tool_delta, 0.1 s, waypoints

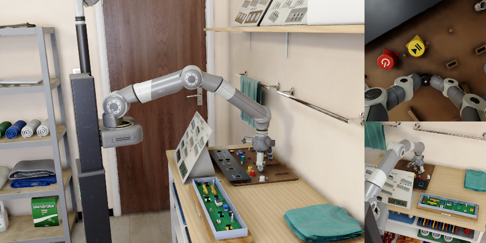R 383 707 1708, 2 100 6, 37 -7 93, 14, tips 0 -19 174, 30 103 172, 0 18 177, -30 108 170. Base. Camera 738, -1 26 97, 100 4 0

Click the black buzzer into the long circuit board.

R500500486500500500487t500524489i500492503m500463480r500498501 B500500499
